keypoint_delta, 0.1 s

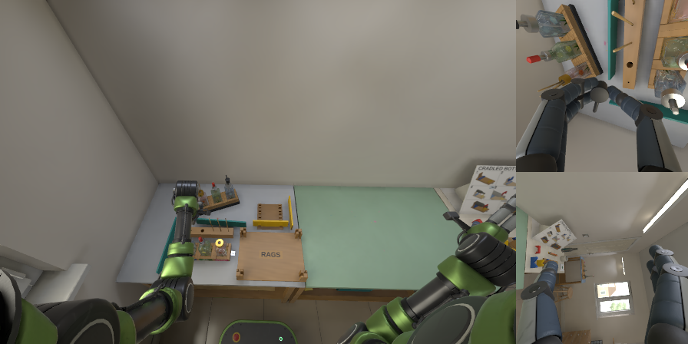R 633 461 263, 81 -4 59, -3 -100 -2, 126, tips 0 -75 146, 12 74 147, -12 74 147. L -285 825 473, -3 90 44, -20 43 -88, 12, tips 0 14 145, 12 -14 146, -12 -15 147. Base. Camera 1051, 0 75 66, 100 0 0

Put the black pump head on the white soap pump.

R500500500i500500500m500500500 L492502501499493515477501494t500488496i500509497m500511496 B500500500
